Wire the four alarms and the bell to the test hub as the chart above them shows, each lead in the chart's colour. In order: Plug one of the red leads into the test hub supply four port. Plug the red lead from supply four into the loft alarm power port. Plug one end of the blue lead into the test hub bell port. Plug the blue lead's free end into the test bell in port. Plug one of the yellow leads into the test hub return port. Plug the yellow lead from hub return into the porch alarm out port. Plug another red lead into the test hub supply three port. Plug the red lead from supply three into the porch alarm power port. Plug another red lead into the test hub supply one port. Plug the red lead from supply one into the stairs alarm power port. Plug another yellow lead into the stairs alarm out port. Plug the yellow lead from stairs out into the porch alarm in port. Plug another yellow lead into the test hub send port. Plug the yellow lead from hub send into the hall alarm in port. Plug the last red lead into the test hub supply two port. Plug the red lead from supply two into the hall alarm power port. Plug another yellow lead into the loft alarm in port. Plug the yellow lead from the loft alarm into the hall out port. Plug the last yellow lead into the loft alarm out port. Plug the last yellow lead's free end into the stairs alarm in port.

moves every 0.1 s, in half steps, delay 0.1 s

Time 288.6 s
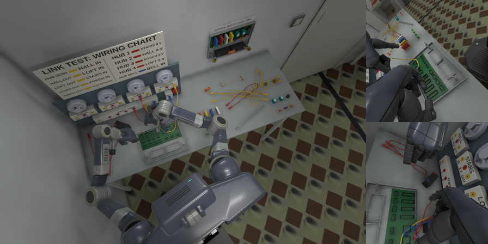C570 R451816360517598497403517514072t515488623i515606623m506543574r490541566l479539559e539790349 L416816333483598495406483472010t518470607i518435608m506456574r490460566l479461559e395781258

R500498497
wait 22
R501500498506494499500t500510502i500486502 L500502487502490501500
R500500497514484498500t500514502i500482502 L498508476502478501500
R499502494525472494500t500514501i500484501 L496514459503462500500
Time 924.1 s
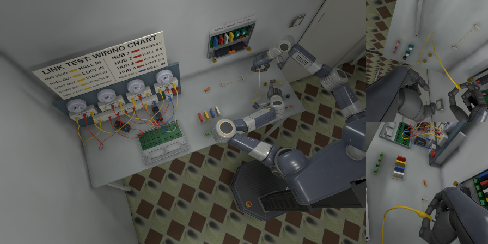C570 R604798439516598494402517507000t518535606i519556608m507545563r490543556l478541551e685760401 L615787413507499600474403501016t515475624i515431625m506456574r490460566l478461559e541750328

L480534552
L476528546502500501500
L471520536
L468512526502500501500
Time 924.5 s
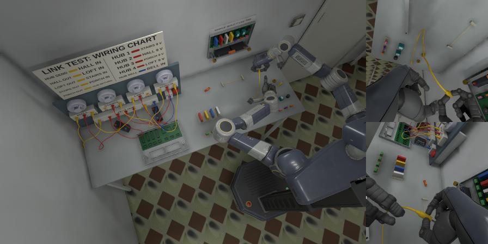C570 R604798439516598494402517507000t518535606i519556608m507545563r490543556l478541551e685760401 L609794424506497600474403499016t515475624i515431625m506456574r490460566l478461559e541754329

L474506522
L485502522
L495498518
L502498511
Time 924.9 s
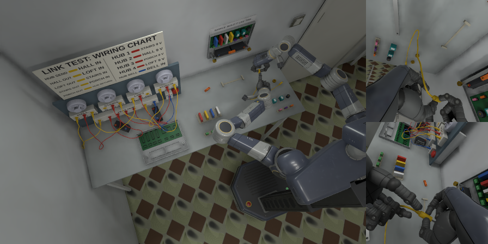C570 R604798439516598494402517507000t518535606i519556608m507545563r490543556l478541551e685760401 L604796430506497600474403498016t515475624i515431625m506456574r490460566l478461559e542754329

hold
hold
hold
L501498498
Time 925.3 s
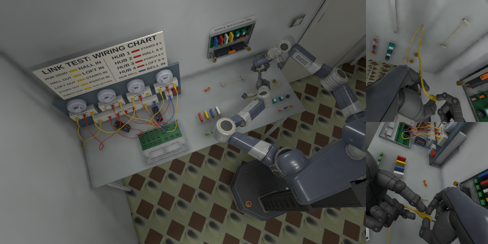C570 R604798439516598494402517507000t518535606i519556608m507545563r490543556l478541551e685760401 L605796431506497600474403498016t515475624i515431625m506456574r490460566l478461559e542754330

hold
hold
hold
hold
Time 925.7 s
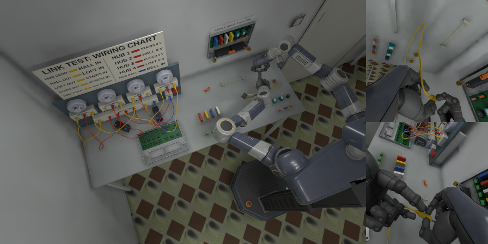C570 R604798439516598494402517507000t518535606i519556608m507545563r490543556l478541551e685760401 L604796431506497600474403498016t515475624i515431625m506456574r490460566l478461559e542753330

hold
hold
hold
hold
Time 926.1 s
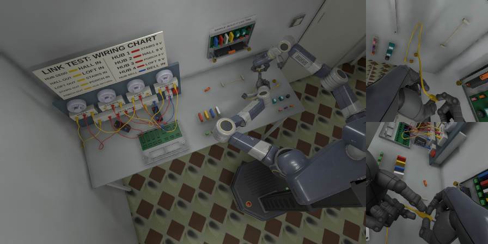C570 R604798439516598494402517507000t518535606i519556608m507545563r490543556l478541551e685760401 L604796431506497600474403498016t515475624i515431625m506456574r490460566l478461559e542753330

hold
hold
hold
hold
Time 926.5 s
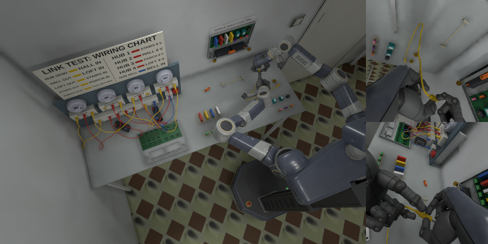C570 R604798439516598494402517507000t518535606i519556608m507545563r490543556l478541551e685760401 L604796431506497600474403498016t515475624i515431625m506456574r490460566l478461559e542753330

hold
hold
hold
Rt500510496i503486490
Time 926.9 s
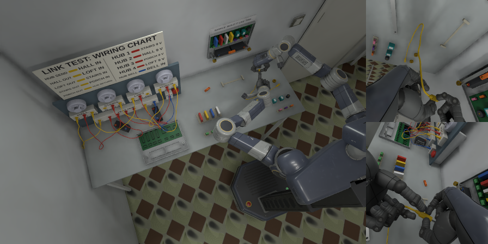C570 R604798439516598494402517507000t518535606i519556608m507545563r490543556l478541551e685760401 L604796431506497600474403498016t515475624i515431625m506456574r490460566l478461559e542753330

hold
hold
Lt500498500i500501500
L501500498t500495500i500504500
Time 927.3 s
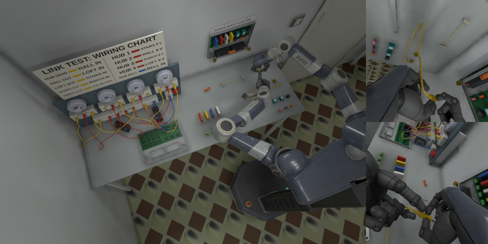C570 R604798439516598494402517507000t518535606i519555608m507545563r490543556l478541551e685760401 L604796431506497600474403498016t515475624i515431625m506456574r490460566l478461559e542753330

hold
Lt500496500i500504500
L503498499t500496500i500504500
Lt500496500i500504500
